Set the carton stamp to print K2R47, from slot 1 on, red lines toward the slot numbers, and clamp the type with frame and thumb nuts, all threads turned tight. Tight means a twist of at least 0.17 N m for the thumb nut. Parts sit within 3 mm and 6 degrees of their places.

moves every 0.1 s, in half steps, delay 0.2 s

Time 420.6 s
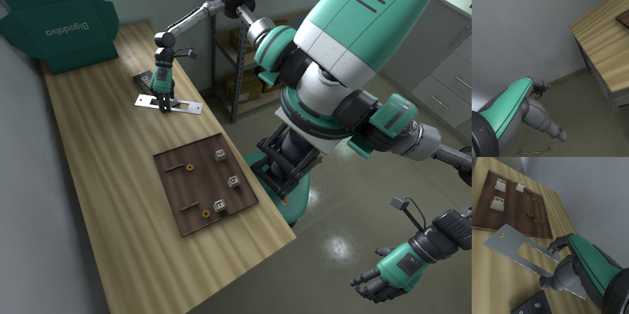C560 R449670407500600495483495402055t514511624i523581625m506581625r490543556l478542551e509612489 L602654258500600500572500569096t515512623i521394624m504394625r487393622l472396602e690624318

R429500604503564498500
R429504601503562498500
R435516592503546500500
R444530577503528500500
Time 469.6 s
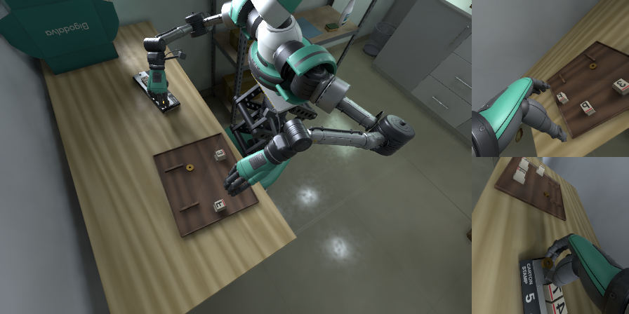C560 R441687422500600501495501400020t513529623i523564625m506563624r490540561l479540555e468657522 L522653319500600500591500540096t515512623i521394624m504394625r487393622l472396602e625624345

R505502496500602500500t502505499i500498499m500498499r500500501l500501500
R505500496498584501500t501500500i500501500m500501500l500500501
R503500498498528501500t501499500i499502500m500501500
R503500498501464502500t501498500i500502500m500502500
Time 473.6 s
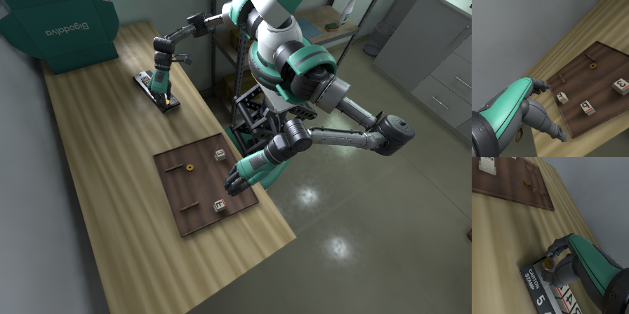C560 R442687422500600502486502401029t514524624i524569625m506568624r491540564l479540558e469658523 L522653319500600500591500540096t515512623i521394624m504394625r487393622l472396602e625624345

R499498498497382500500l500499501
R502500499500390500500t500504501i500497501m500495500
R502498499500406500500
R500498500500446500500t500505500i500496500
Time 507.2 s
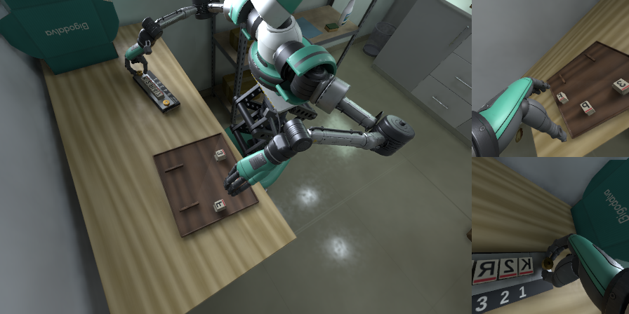C560 R404686465501600501403502476029t514525624i524568625m506568625r490541562l479539557e475645542 L522653319500600500591500540096t515512623i521394624m504394625r487393622l472396602e625624345

R497496502497404500500l500500501
R497496500497404500500
R500498500498402501500t501500500r500500501
R500500500498394501500
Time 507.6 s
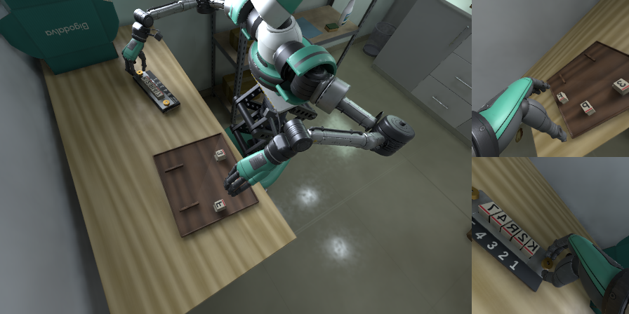C560 R404686466501600501447501415029t514525624i524569626m506569625r490540565l479539559e475642545 L522653319500600500591500540096t515512623i521394624m504394625r487393622l472396602e625624345

R500500500498386501500e444502406
R500502500500382503500
R500502500500382503500t500502500i500496499m500498500e445470381
R502504499501396502500t500505500i500495499m500496500
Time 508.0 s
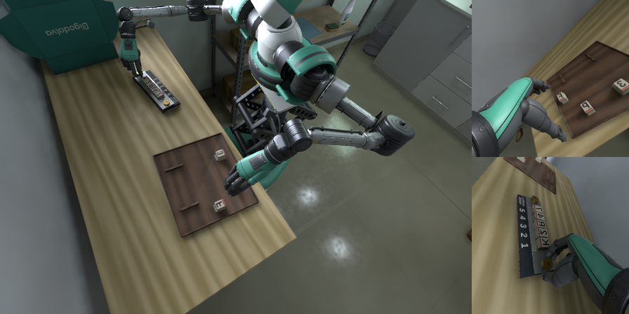C560 R404686466501600500522500403029t515525624i524569626m506569625r490540566l478539559e466645530 L522653319500600500591500540096t515512623i521394624m504394625r487393622l472396602e625624345

R500500500503420500500i500496500m500496500
R500502500503478500500t500502500i499500500m500500499
R500500500503542500500t500507498i499498499m500499499r500500498l501500499
R500502503503586500500t500514496i499495498m500496498r500500497l501500497
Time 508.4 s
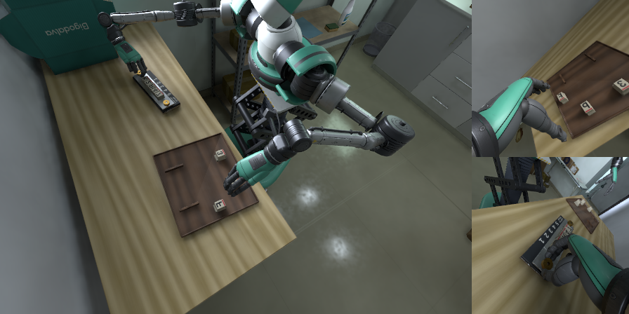C560 R404687466501600499583499444024t516527625i524565625m506566625r490540566l478539559e457639507 L522654319500600500591500540096t515512623i521394624m504394625r487393622l472396602e625624345

R501500504502608499500t502516495i499493498m500495498e545524619
R501498502502618499500t503516495i499492498m500494498r500500497l501500497
R503498500500620500500t503515496i499491498r500500497
R502498499497612500500l500500498
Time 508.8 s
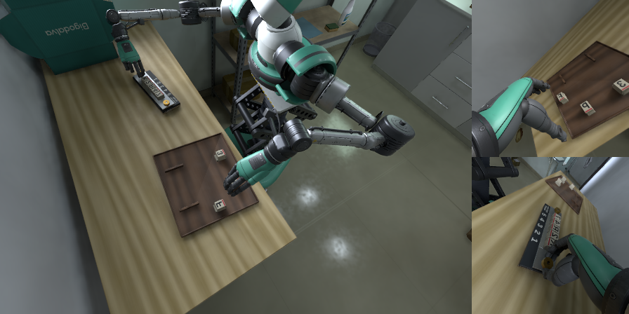C560 R404687466500600501544500410021t514529624i524565625m506565624r491540563l479539557e463643524 L522653319500600500591500540096t515512623i521394624m504394625r487393622l472396602e625624345

R502498499497604500500r499500497l500500498
R502500499500598500500l500500498
R503500498500596500500r500501497l500501498
R503500498500596500500e510508510
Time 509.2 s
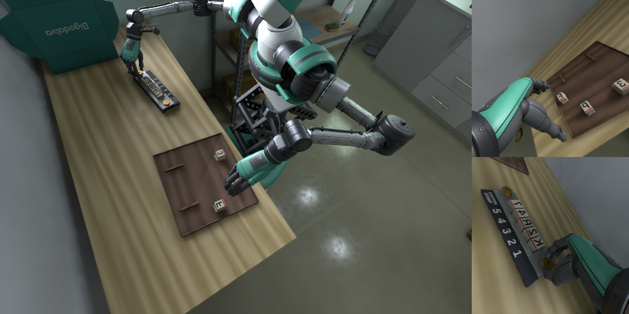C560 R404687466501600501463501407020t514529624i524564625m507564624r491540560l479539554e474642543 L522653319500600500591500540096t515512623i521394624m504394625r487393622l472396602e625624345

R502502496500602500500e499532486
R500502497500610500500t504514496m499494498r499501498l500501499
R499502498501616502500
R499502498503616500500t504512497i499493498m500495499r500501499e459538422
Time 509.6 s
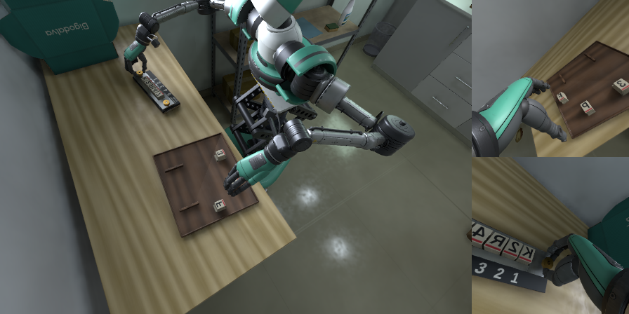C560 R404687466501600500410501456020t514529624i524564625m507564624r491541558l479540552e476643545 L522653319500600500591500540096t515512623i521394624m504394625r487393622l472396602e625624345

R499502498503604500500t501505499i500497500m500499500r500500501
R498502497503584500500t499500500i500501500m501501500r501499501l500499501
R499502498503552500500t499500500i500502500m500502500e480510452
Rt500499500i500503500m500503500
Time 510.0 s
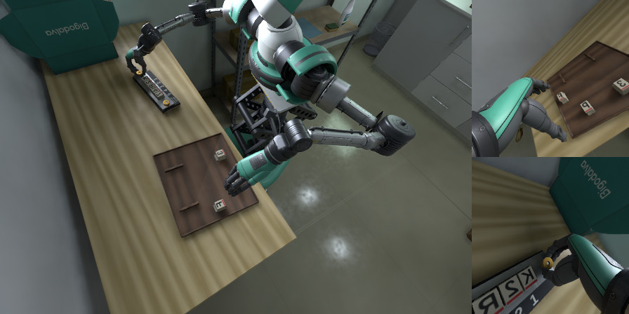C560 R404687466501600499407501536021t515528624i524564625m506564624r490542557l478541552e470651531 L523654319500600500591500540096t515512623i521394624m504394625r487393622l472396602e625624345

Rt501499500
Rm500502500
Ri500501500m501500500
Rm500499500
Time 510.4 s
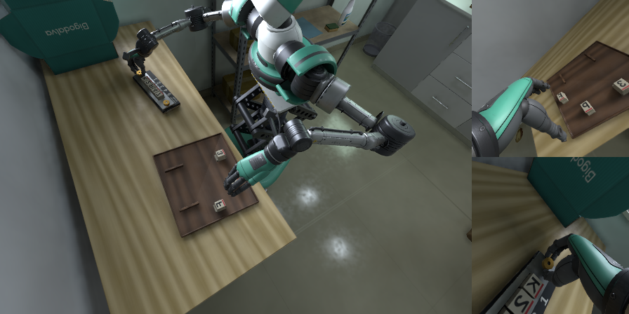C560 R404687466500600500417500556026t513526624i524567625m506567624r491541558l478540552e467652525 L522653319500600500591500540096t515512623i521394624m504394625r487393622l472396602e625624345

R500496500500486500500t501500499m500499500
R499494498500456500500
R499494498498424501500
R503494500498400501500
R503494500498388501500
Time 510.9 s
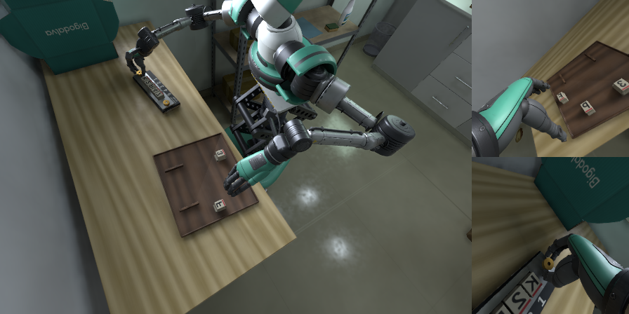C560 R404687465501600501410500543027t514525624i524568625m507567624r491541558l478540552e468651528 L522654319500600500591500540096t515512623i521394624m504394625r487393622l472396602e625624345

R503496500498386501500e532458564
R500496500498390501500t500500501r500500501l501500501
R498496501496396501500m500501500e509474521
R500496500496402501500r500500502
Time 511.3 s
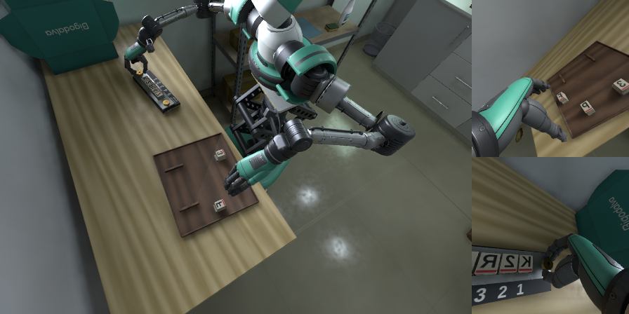C560 R404686465501600501406501466026t514526623i524568625m507567624r491541558l478540552e475644543 L523653319500600500591500540096t515512623i521394624m504394625r487393622l472396602e625624345

R498496501497404502500i500501500l500500502
R500500500498404501500t500499500m500501501r499500503l500499503
R498498501498398501500t501499500r499500504l500499504
R498500501498390501500m500501501r499500504l500499504
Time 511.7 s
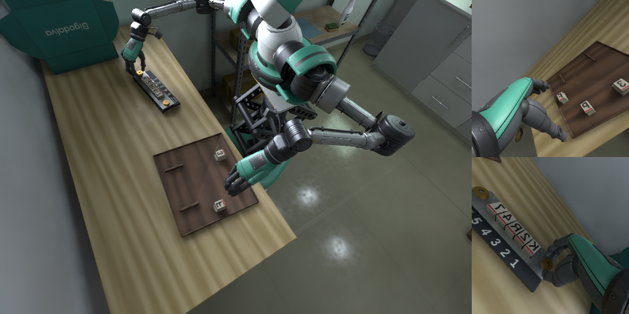C560 R404686465500600501455501411027t514526624i524568625m507568624r491541559l479540554e475642544 L523653319500600500591500540096t515512623i521394624m504394625r487393622l472396602e625624345

R499500498498384501500l500500502e441496396
R502502499501382502500r500500502l500500502
R500502500501388502500t500505500i500495500m500495500r500500502
R500504500501404502500
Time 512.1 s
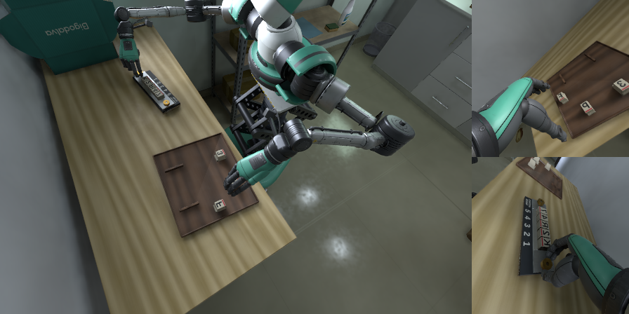C560 R404686466500600499533499406029t515525624i524569625m507569625r490540564l478539558e465644527 L522653319500600500591500540096t515512623i521394624m504394625r487393622l472396602e625624345

R500500500503446500500t500501500i500499500m500499500
R501500502503512500500t500504499i499499499m500499499e501498514
R501500502503566500500t500511497i499496499m499496498r500500497l501500497
R501500504502600499500t501517495i499493498m499493497
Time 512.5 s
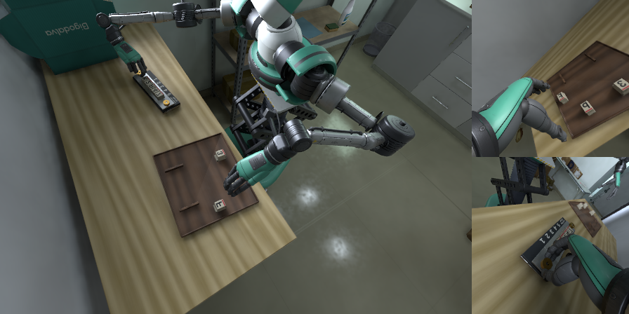C560 R404686465501600499584499445024t516526625i524565625m507565625r490540566l478539559e457639506 L522654319500600500591500540096t515512623i521394624m504394625r487393622l472396602e625624345

R501500502502616499500r500500497
R503498500502620499500t503516496i499492498m500494498r500500497l501501498e558506620
R502498499499616498500l501501498
R502498499497608500500r500500497l500500498
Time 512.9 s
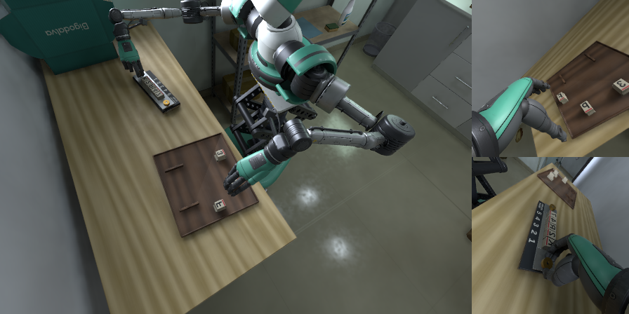C560 R404687466500600501534501406020t514529624i524565625m506563624r490540563l479539557e464644527 L522653319500600500591500540096t515512623i521394624m504394625r487393622l472396602e625624345

R502498499500602500500r500500497l500500498
R503500498500598500500
R502500496498596501500t504515496r500501497l500501498e518498519
R502502496500598500500e505526496
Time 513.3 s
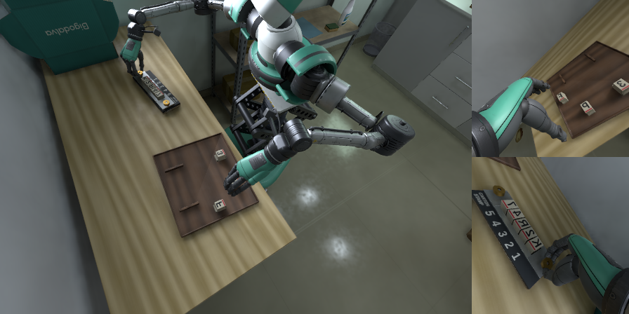C560 R404687466501600501455501411020t514529624i524564625m506563624r490540559l479540554e475641544 L522653319500600500591500540096t515512623i521394624m504394625r487393622l472396602e625624345

R502502496500606500500
R500502497500614500500t504514496m500495498r500501499l500501499
R500502497501618502500
R499502496503610500500t502508498i499496499m500497499e460536417
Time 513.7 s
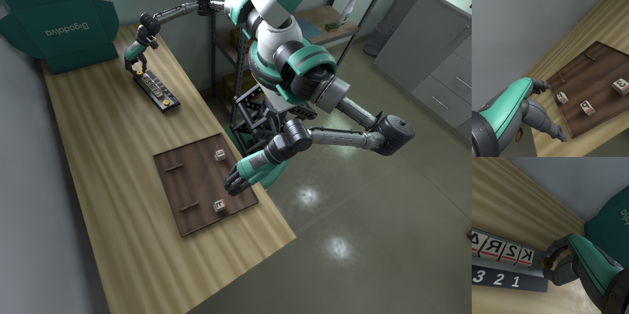C560 R404687466501600500406501465019t514529624i524564625m506563624r490541557l478541552e476644544 L522653319500600500591500540096t515512623i521394624m504394625r487393622l472396602e625624345

R498502497503594500500t500501500i500499500m500499500r500499500l500499501
R498502497501568502500t500499500i500501500m500501500
R500500497501534502500t500499500i500502500m500502500
Rt501499500i500503500m500503500
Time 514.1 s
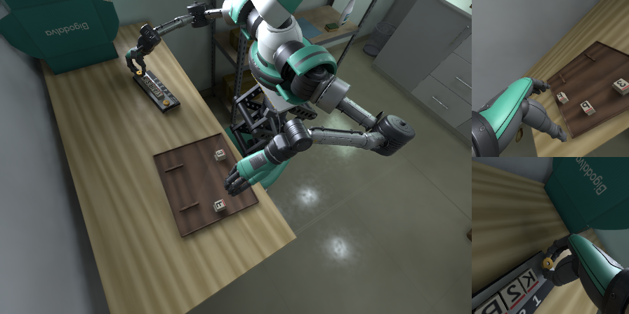C560 R404687466501600500409501542021t514528624i524564625m506563624r490542556l478541552e468651529 L523653319500600500591500540096t515512623i521394624m504394625r487393622l472396602e625624345

Rt501498500i500503500m500503500
R500500500500502500500
Rr500500501
Rm500501501r500500504l501499503
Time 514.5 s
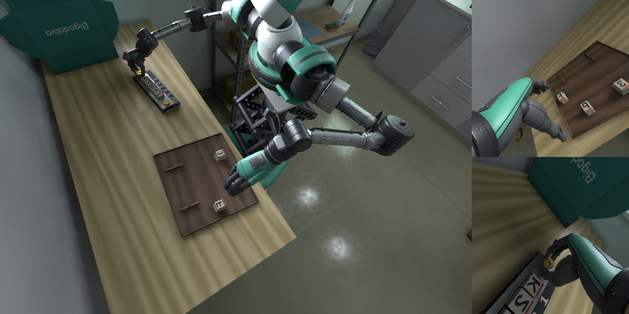C560 R404687465500600500417500555026t514526624i524567625m506567624r490541557l478541552e467653525 L522653319500600500591500540096t515512623i521394624m504394625r487393622l472396602e625624345

Rt501499500r500499504l501499504
Ri500501500m500501501r500500506l500499502
R498498501l500500502
Rr500501503
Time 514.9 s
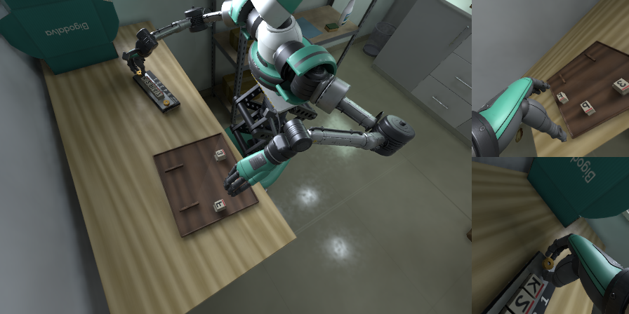C560 R404687465501600500417500556028t514525624i524568625m506568625r490540560l478540555e467653524 L522653319500600500591500540096t515512623i521394624m504394625r487393622l472396602e625624345

Rr500500502
Rr500500502l500500502
hold
R500500500500496500500
R500498500500470500500l501500501
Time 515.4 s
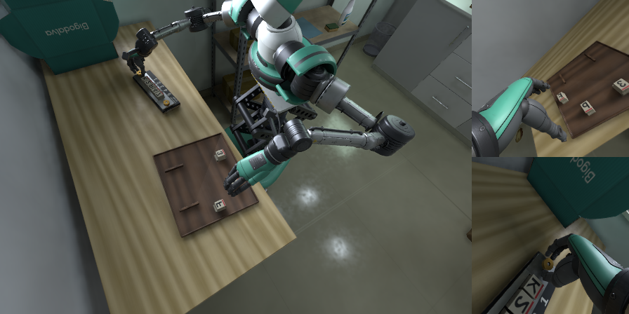C560 R404687465500600500417500556030t515524624i524569625m506569625r491540565l478539557e467653525 L522653319500600500591500540096t515512623i521394624m504394625r487393622l472396602e625624345

R501496502500440500500
R501494502498412501500e531466578
R503496500498392501500l500500501
R503496500498386501500
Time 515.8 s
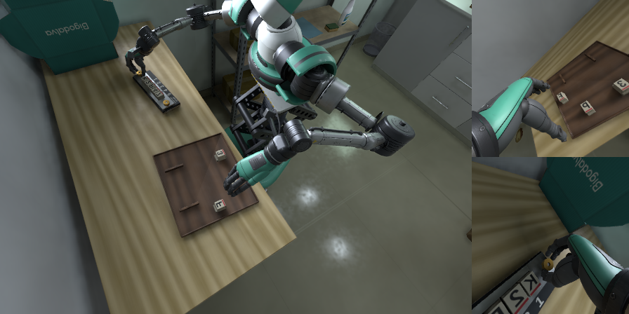C560 R404686465501600500407501536030t515524624i524569625m506569625r490541566l479539559e469651530 L522654319500600500591500540096t515512623i521394624m504394625r487393622l472396602e625624345

R503496500498386501500e528460555
R500496500497392502500
R498498501497402502500
R497496502497406500500
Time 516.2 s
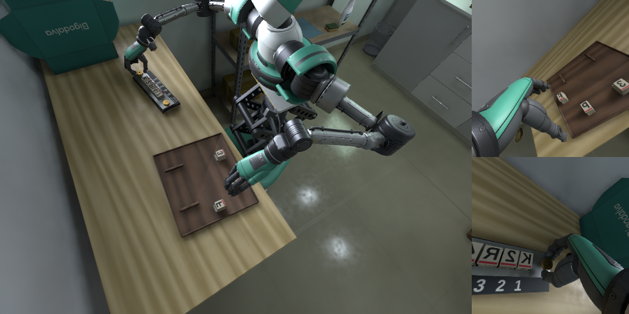C560 R405686465501600501410502456030t515524624i524569625m506569625r490541566l479539560e476643545 L523653319500600500591500540096t515512623i521394624m504394625r487393622l472396602e625624345

R498496501497404500500
R500498500498400501500
R500500500498394501500
R500500500498386501500e444502406
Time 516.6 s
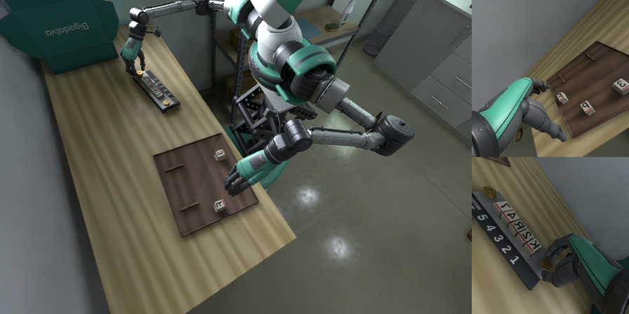C560 R404686466501600501463501407030t515524624i524569625m506569625r490541566l479539560e474643543 L522653319500600500591500540096t515512623i521394624m504394625r487393622l472396602e625624345

R499502498500382503500
R499502498500382503500t500502500i500498500m500498500e445468378
R502504499501396502500t500505500i500496500m500495500
R500502500504420502500i500496500
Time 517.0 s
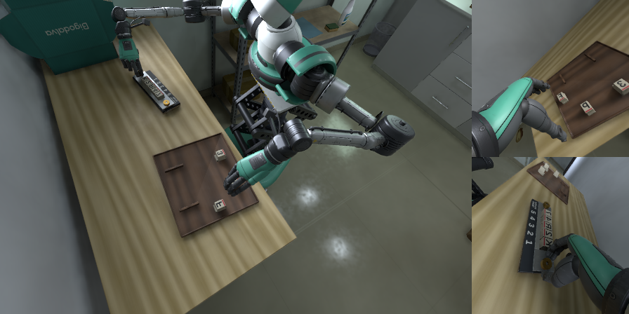C560 R404686466500600499543499410030t515524624i524569625m506569625r490541566l479539560e463644524 L522653319500600500591500540096t515512623i521394624m504394625r487393622l472396602e625624345

R501502502503480500500t500501500i499500500m500499500
R500500503503542500500t500506498i499499499m500499498r500500499l500500499
R499502506503586500500t501512497i499496499m500496498r500500497l500500497
R501500504502608499500t502516495i499493498m500494497l501500497e545526619
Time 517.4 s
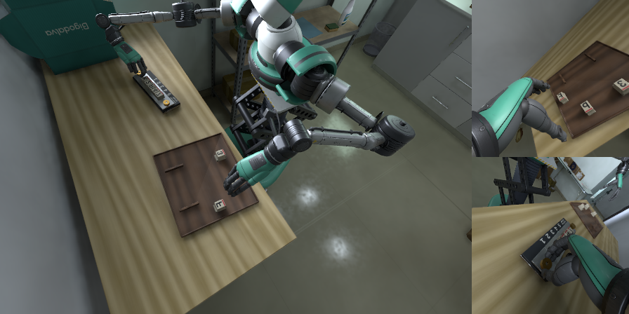C560 R404686465500600499582499443024t515526625i524566625m506565625r490541566l479539560e457639507 L522654319500600500591500540096t515512623i521394624m504394625r487393622l472396602e625624345

R501498502500618497500r500500497
R503498500499618498500i499492498m500492498r499500497l501501498
R504498499500612500500l500500498
R503498498500604500500r500500497l500500498
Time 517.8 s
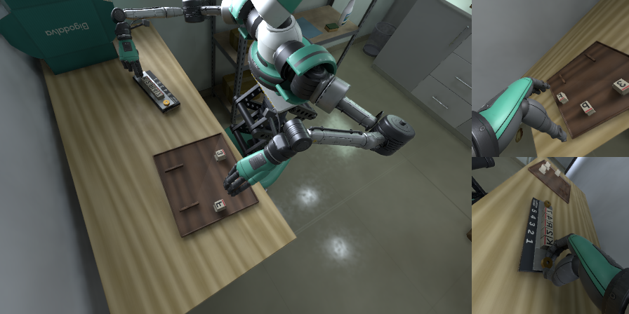C560 R404687466500600501523501403020t514530623i523566625m506564624r491540563l479539557e466644530 L522653319500600500591500540096t515512623i521394624m504394625r487393622l472396602e625624345

R503498498500600500500t503514496l500500498e532472551
R503500498498596501500t503515496r500501497l500501498
R503500498498596501500e512514509
R502500496500602500500m500494497r500501498l500501498
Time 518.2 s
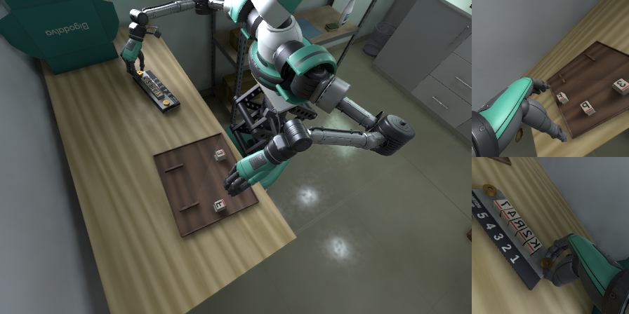C560 R404687466501600501447502415020t514529623i523565625m506564625r490540560l479540554e475641545 L522653319500600500591500540096t515512623i521394624m504394625r487393622l472396602e625624345

R500502497500610500500
R500500497500616500500
R499500496500616500500t503512497i500495499m499495499r500501499
R498500497503604500500t501505499i500498500m500498500
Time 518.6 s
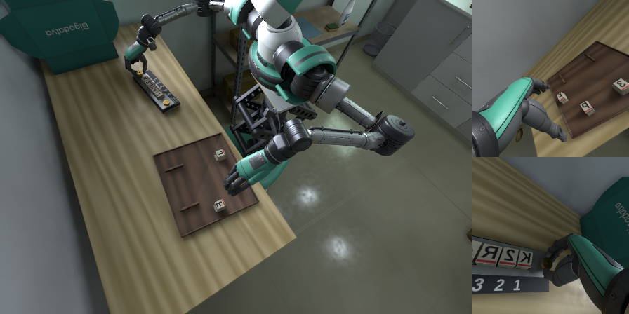C560 R404687466501600500403501475020t514529624i523565625m507563624r490541557l478541552e475645543 L522653319500600500591500540096t515512623i521394624m504394625r487393622l472396602e625624345

R498500497503584500500t500499500i500501500m500501500r500500501
R498502497503550500500i500502500r500499501e480510452
R499500498501520502500t501499500i500503500m500502500
Rm500502500
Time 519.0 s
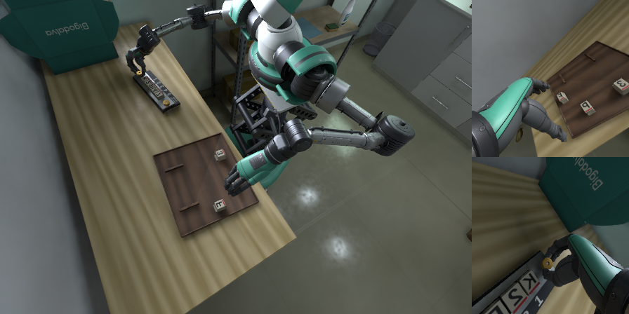C560 R404687466501600499413501548022t513527624i523565625m506564625r490542557l478541552e468653527 L523653319500600500591500540096t515512623i521394624m504394625r487393622l472396602e625624345

Ri500501500
R499500498501496502500
R499498498501472502500
R500496500500440500500t501500499
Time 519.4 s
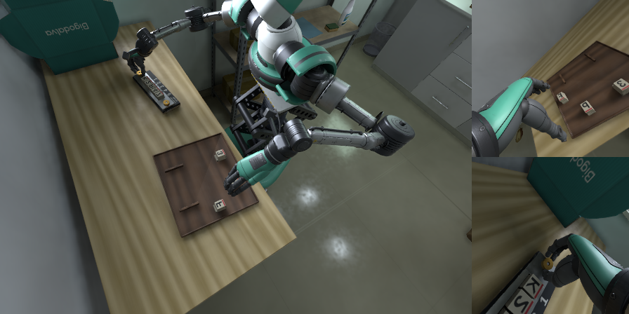C560 R404687466500600500417501556026t513526624i523567625m506566624r491541557l478541552e467653525 L522653319500600500591500540096t515512623i521394624m504394625r487393622l472396602e625624345

R501496502500410500500
R501496502500392500500
R503496500498386501500e537454573
R503496500496386501500
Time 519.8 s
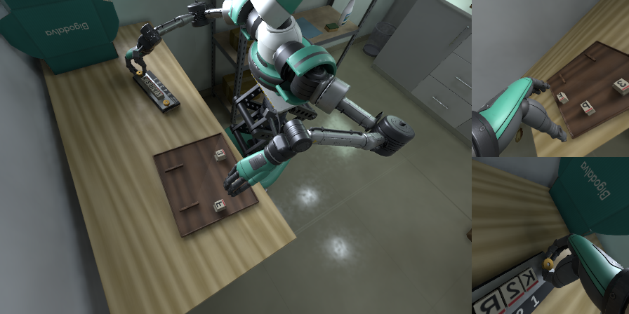C560 R404687465501600501402500518026t514525623i523567625m506567624r491541557l478541552e471650534 L522654319500600500591500540096t515512623i521394624m504394625r487393622l472396602e625624345

R501496502496394501500t500500501m500501500r500500502l500499501e516466533
R498496501497402502500m500501500l500499502
R497496502498404501500m500501500
R498498501498402501500i500501500r500499503l501499503
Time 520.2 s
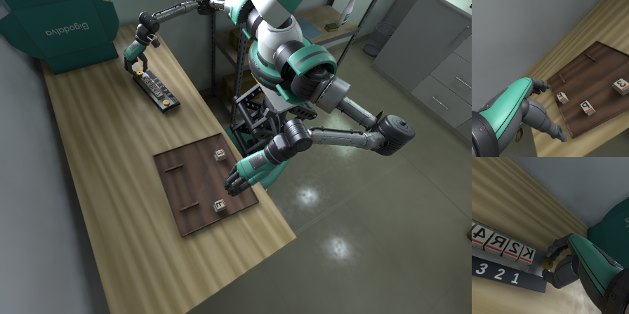C560 R405686465501600501420501440027t514525623i523567625m506567625r491541558l478541552e476641546 L523653319500600500591500540096t515512623i521394624m504394625r487393622l472396602e625624345

R500498500498400501500t501499500m500501500r500498503l501499504
R500500500498394501500i500501500r500498503
R499500498498386501500r500500502l500500504
R499502498498382501500m500501500r500500502l500500502e441484389
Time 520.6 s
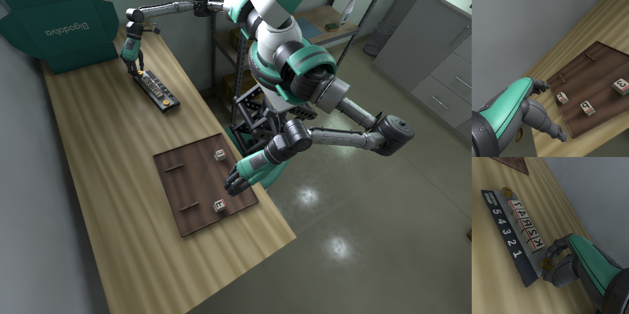C560 R404686466500600501481501402028t514525624i523568625m506568625r491540561l479539555e472644540 L522653319500600500591500540096t515512623i521394624m504394625r487393622l472396602e625624345

R500502500501384502500t500502501i500499501m500499501r499501503l500500502
R500500500501398502500t500504501i500497501m500496501
R502504499503420500500t500505500i500496500
R501502502503478500500t500504499m500498499
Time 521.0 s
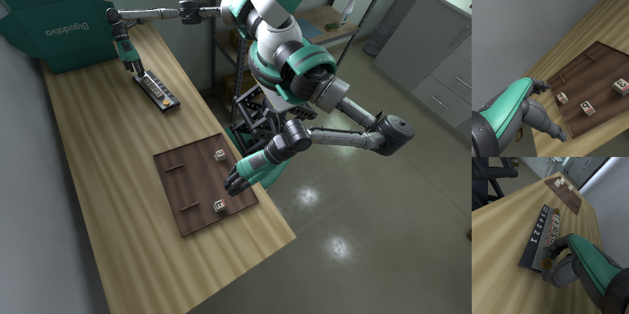C560 R404686466500600499562499421029t515525624i523568625m506569625r490539564l479539559e460642517 L522653319500600500591500540096t515512623i521394624m504394625r487393622l472396602e625624345

R500500503503542500500t500509498i500496499m500498499r500500499l500500499
R501500504503586500500t501515496i499494498m500495498r500500497l501500497e529528602
R500500503502608499500t503518495i499492498m500494498
R501500502502618499500t503516495i499492497m499494497r500500497
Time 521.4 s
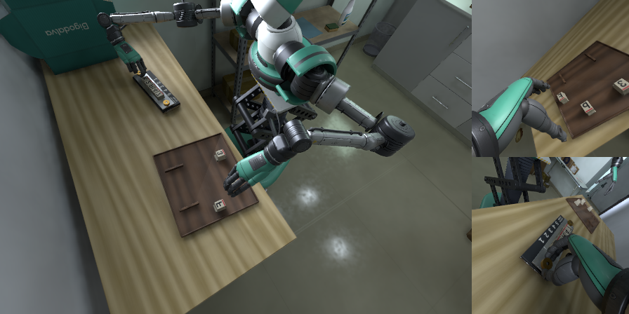C560 R404687465501600499575499434022t514527624i524565625m506565625r490540566l479539559e458641511 L522654319500600500591500540096t515512623i521394624m504394625r487393622l472396602e625624345

R500498500500620500500t503516495i499490497m499493497r500500497l501500497
R502498499500612500500e553480593
R502498499498604501500t503516495r500500497
R502498499498598501500m500494498r500501497l500500498
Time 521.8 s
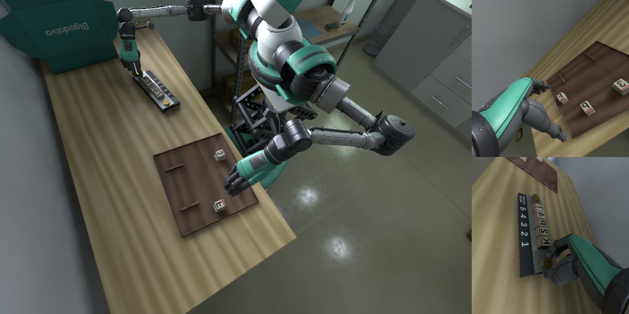C560 R404687466501600501501501400020t514530624i524565625m506564624r490540562l479539556e469645535 L522653319500600500591500540096t515512623i521394624m504394625r487393622l472396602e625624345

R502500499497596500500
R500500497499596498500e511518504
R500500497502602499500t504517495r500501498l500501498e498542481
R499502498502610499500
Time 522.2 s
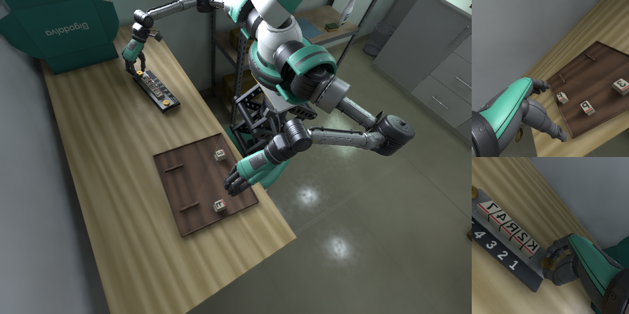C560 R404687466500600500432501426019t514529624i524564625m506564624r490540558l479539553e476640546 L522653319500600500591500540096t515512623i521394624m504394625r487393622l472396602e625624345

R499502498500614500500
R499502498502616499500t504514496i498493498m500496498r500501499l500501500e459536422
R497502500502604499500t501505499i499498500m500498500r500501500l500500501
R497502500503584500500t499500500i500501500m500501500r500500501
